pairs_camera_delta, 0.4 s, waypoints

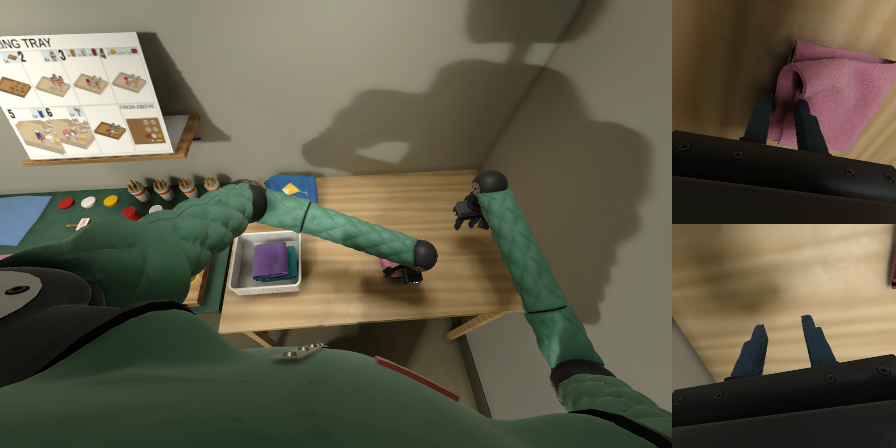R 449 4 908, 8 54 84, -99 14 0, 39. L 235 172 921, -2 40 92, -12 -91 39, 26. Base. Camera 1677, 0 -55 -84

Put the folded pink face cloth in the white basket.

R: position x=+0 y=+0 z=+0 | L: position x=+3 y=+14 z=-20 rotation rx=-5.0 ry=+0.7 rz=-0.3 | base forward=+0 left=+0 turn_left=+0.0
